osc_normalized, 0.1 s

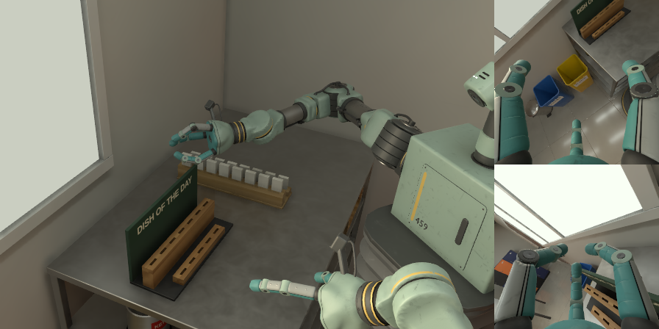R 468 -554 315, 100 -6 -6, -8 -25 -96, 32, tips 0 -24 146, 21 12 147, -21 12 147. L 491 69 363, 30 -70 -65, -90 -44 5, 142, tips 0 82 147, 71 -41 147, -71 -41 147. Base. Camera 840 519 991, -40 -74 -54, -89 44 6

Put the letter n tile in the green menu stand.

[-0.030, -0.016, -0.009, 0.084, 0.029, -0.073, 0.55, 0.000, 0.000, 0.000, 0.000, 0.000, 0.000, 0.000, 0.000, 0.000, 0.000, 0.000, 0.000, 0.000, 0.000, 0.000, -1.00, 0.000, 0.000, 0.000, 0.000, 0.000, 0.000, 0.000, 0.000, 0.000, 0.000, 0.000, 0.000]
